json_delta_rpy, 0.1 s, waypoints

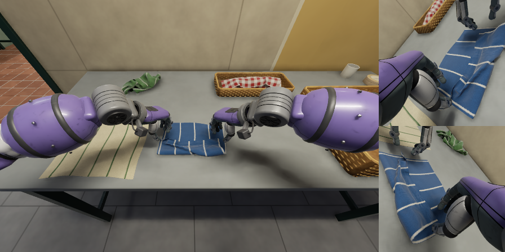R 496 -110 52, 0 0 -100, 80 60 0, 32, tips 15 24 124, 21 70 125, 4 71 125, -12 71 122. L 502 97 53, 0 0 -100, -80 59 0, 32, tips 15 -24 124, 21 -70 125, 4 -71 125, -12 -71 121. Base. Head 0 49. Camera 179 0 460, 66 0 -75, 0 -100 0

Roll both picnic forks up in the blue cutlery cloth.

{"right": {"position": {"x": 22.5, "y": -10.7, "z": 10.4}, "rotation": {"roll": 0.4, "pitch": -0.5, "yaw": 21.0}, "grip": 0.43, "thumb": {"thumb_x": 0.1, "thumb_y": -5.6, "thumb_z": 0.0}, "index": {"index_x": 0.0, "index_y": 4.8, "index_z": 0.0}, "middle": {"middle_x": 0.0, "middle_y": 4.8, "middle_z": 0.0}, "ring": {"ring_x": 0.0, "ring_y": 4.7, "ring_z": -0.1}}, "left": {"position": {"x": 21.5, "y": 7.7, "z": 11.0}, "rotation": {"roll": -0.6, "pitch": -0.6, "yaw": -20.8}, "grip": 0.43, "thumb": {"thumb_x": 0.1, "thumb_y": 5.5, "thumb_z": 0.0}, "index": {"index_x": 0.0, "index_y": -4.8, "index_z": 0.0}, "middle": {"middle_x": 0.0, "middle_y": -4.8, "middle_z": 0.0}, "ring": {"ring_x": 0.0, "ring_y": -5.2, "ring_z": 0.0}}, "base": {"forward": 0.2, "left": 0.1, "turn_left": 0.0}, "head": {"pan": 0.7, "tilt": -0.4}}
